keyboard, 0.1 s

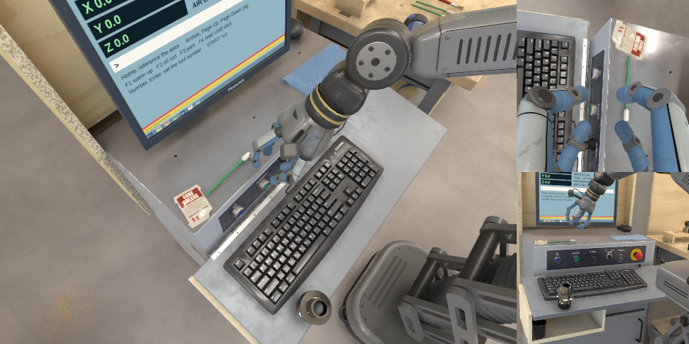R 19 418 258, -51 86 -11, -20 1 98, 41, tips 0 -28 123, 27 0 123, 0 27 123, -27 0 123. Camera 1498, -1 86 50, 100 1 0

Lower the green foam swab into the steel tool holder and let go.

> a10 f5 w10 k3 e6 j1 z2
